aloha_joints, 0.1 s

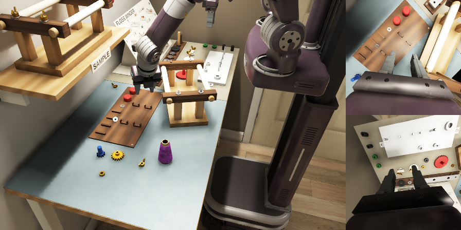R joints 30 -5 56 93 -1 37 -29, 338 -347 199, -1 0 -100, 1 100 0, 45. L joints 19 18 55 72 46 36 66, 488 235 144, 25 -36 -90, -84 -54 -1, 43. Torso joints 750. Base. Camera 177 1026 700, 19 -76 -63, -97 -26 1
[0.328, 0.318, 0.964, 1.261, 0.799, 0.629, 1.144, 0.45, 0.516, -0.092, 0.974, 1.618, -0.011, 0.644, -0.500, 0.48, 0.750, 0.000, 0.000, 0.000]

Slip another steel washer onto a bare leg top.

[0.288, 0.510, 0.900, 1.145, 0.829, 0.556, 1.302, 0.45, 0.516, -0.093, 0.973, 1.619, -0.012, 0.645, -0.500, 0.48, 0.750, 0.000, 0.000, 0.000]
